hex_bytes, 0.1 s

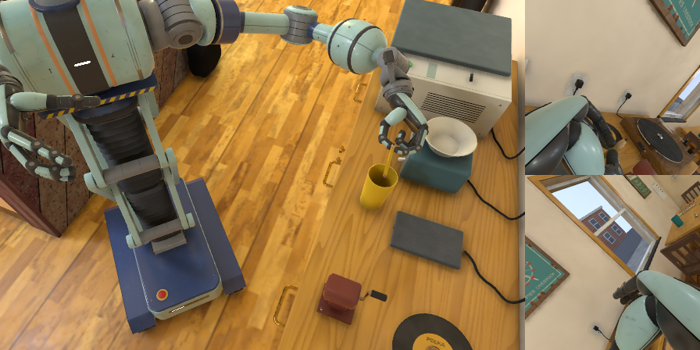R -253 389 349, 99 15 -5, -5 0 -100, 96, tips 15 -12 123, 21 106 124, 4 106 125, -13 107 122. L 281 609 487, -54 43 -72, -80 1 60, 0, tips 17 -35 106, 19 -53 108, 7 -44 68, -10 -41 60. Camera 1762, 1 82 58, 100 -1 0

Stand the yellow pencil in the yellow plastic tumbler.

80080080080080080000080080080080080080080080080080080080075F80A835800800800FED800800800800800800800800800800800800
